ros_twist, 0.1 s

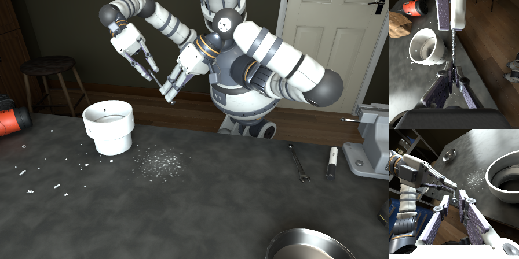R 435 116 180, -10 86 -50, 78 -24 -58, 20. L 419 205 141, 47 -40 -78, -88 -32 -37, 5. Camera 738 812 460, -46 -70 -54, -84 55 0

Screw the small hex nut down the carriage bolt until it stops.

right_twist: {linear: {x: 0.000, y: 0.000, z: 0.000}, angular: {x: 0.01, y: 0.06, z: 0.00}}
right_gripper: {position: 0.020}
left_twist: {linear: {x: 0.000, y: 0.000, z: 0.000}, angular: {x: 0.00, y: 0.00, z: 0.00}}
left_gripper: {position: 0.000}
